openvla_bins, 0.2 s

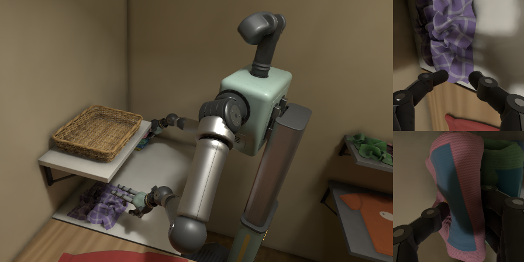R -333 3 1655, -82 29 49, 49 80 34, 18, tips 0 -19 145, 23 16 147, 0 17 146, -23 16 147. L -298 337 1156, -73 36 58, 54 82 17, 24, tips 0 22 145, 23 -99 132, 0 -20 146, -23 -102 129. Base. Camera 1833, 13 -84 -53

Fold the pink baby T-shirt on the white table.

129 130 129 128 128 128 21 128 130 128 128 126 128 128 126 128 128 126 128 128 128 128 128 128 128 49 128 128 128 128 128 128 128 128 128 128 128 128 128 128 128
